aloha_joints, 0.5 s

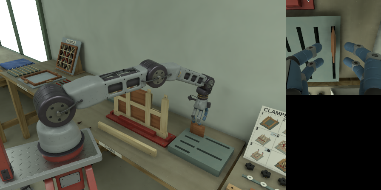R joints 85 79 35 0 65 -19, 227 -780 155, 0 0 -100, 40 -91 0, 45, tips 18 -30 147, 18 31 147, -18 30 147, -18 -30 147. Torso joints 587. Base. Camera -582 21 872, 79 -41 -45, -45 -89 1
[1.482, 1.387, 0.612, 0.004, 1.143, -0.330, 0.36, 0.018, -0.030, 0.147, 0.018, 0.031, 0.147, -0.018, 0.030, 0.147, -0.018, -0.030, 0.147, 0.587, 0.000, 0.000, 0.000]

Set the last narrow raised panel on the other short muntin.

[1.482, 1.486, 0.531, 0.004, 1.124, -0.330, 0.22, 0.019, -0.021, 0.147, 0.018, 0.021, 0.147, -0.018, 0.021, 0.147, -0.018, -0.021, 0.147, 0.587, 0.000, 0.000, 0.000]
